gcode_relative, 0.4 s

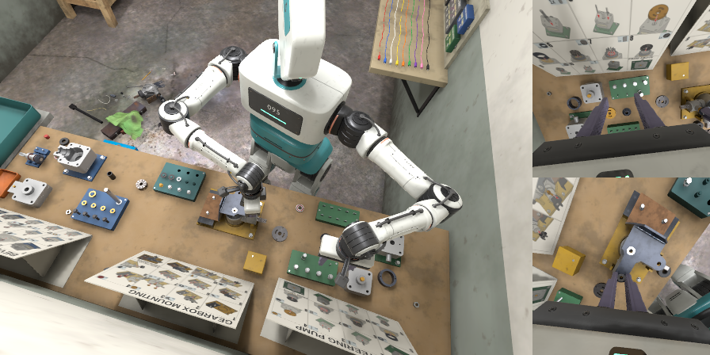R 378 83 113, 0 0 -100, -76 -65 0, 18. L 400 400 212, 0 0 -100, 35 -94 0, 60. Base. Camera 674 333 1090, -39 -26 -88, -59 81 2

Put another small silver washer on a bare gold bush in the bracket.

T1 G91 G1 X-0.2 Y-0.1 Z-2.8 A0.0 B0.0 C0.0 S27.9
